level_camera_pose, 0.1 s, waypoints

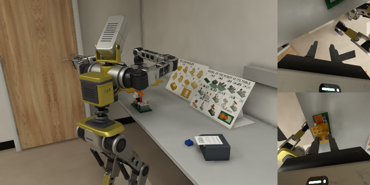R -12 443 1610, 0 100 -1, 93 0 37, 30. L -201 472 1675, 0 100 1, -28 1 -96, 40. Base. Camera 644, -1 32 95, 100 4 0
R497611653500600499593500537030 L450618669500600501472501404040 B500500500

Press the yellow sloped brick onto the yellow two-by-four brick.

R494612655500600500593500538020
